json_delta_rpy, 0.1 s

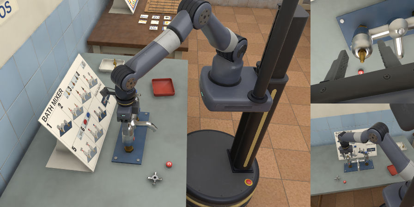R 513 378 972, 0 0 -100, -10 -99 0, 58. Base. Camera 430 1111 1732, -2 -75 -66, -100 1 2

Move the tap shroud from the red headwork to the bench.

{"arm": {"position": {"x": 0.8, "y": -0.4, "z": -6.3}}}
